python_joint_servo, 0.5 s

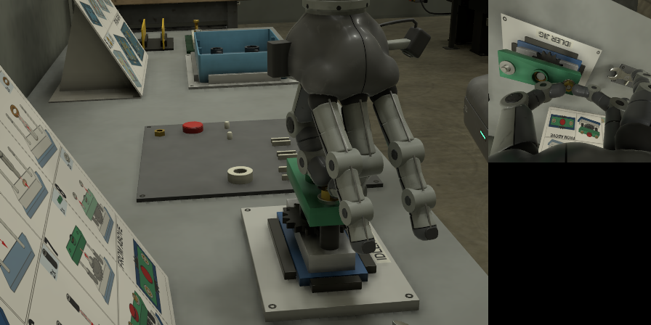R joints -23 17 31 112 -28 63 -76, 368 363 967, 0 0 -100, -47 88 0, 9, tips 0 -19 158, 30 113 166, 0 14 160, -30 113 166. Torso joints 696. Camera 372 994 1231, 12 -93 -35, -99 -12 -2
arm.servo_j([-0.402, 0.292, 0.534, 1.952, -0.483, 1.108, -1.330])
arm.gripper.move(0.009)
arm.move_thumb(0.000, -0.019, 0.158)
arm.move_index(0.030, 0.113, 0.166)
arm.move_middle(0.000, 0.014, 0.160)
arm.move_ring(-0.030, 0.113, 0.166)
torso.move(0.696)

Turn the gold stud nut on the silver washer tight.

arm.servo_j([-0.536, 0.271, 0.373, 1.958, -0.415, 1.088, -0.342])
arm.gripper.move(0.000)
arm.move_thumb(0.000, -0.009, 0.153)
arm.move_index(0.030, 0.109, 0.168)
arm.move_middle(0.000, -0.001, 0.152)
arm.move_ring(-0.030, 0.111, 0.167)
